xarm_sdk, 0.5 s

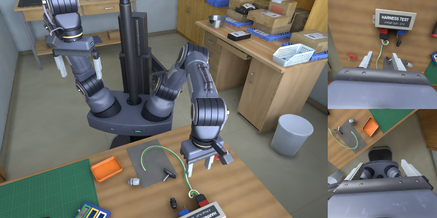R 372 -63 338, 0 0 -100, 0 -100 0, 110. L 565 335 145, 0 0 -100, 49 -87 0, 56. Base. Camera 973 265 697, -78 -7 -63, -10 100 1
right.set_servo_cartesian([371.6, -63.5, 337.7, 180.0, 0.1, 0.0])
right.set_gripper_position(850)
left.set_servo_cartesian([565.2, 335.4, 145.2, -180.0, 0.0, 29.4])
left.set_gripper_position(434)
base.move(0.0, 0.0, 0.0)

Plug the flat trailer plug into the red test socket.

right.set_servo_cartesian([371.7, -63.4, 337.7, 180.0, 0.0, 0.0])
left.set_servo_cartesian([560.9, 332.4, 149.2, -180.0, 0.1, 29.4])
base.move(-0.2, -0.1, 0.0)
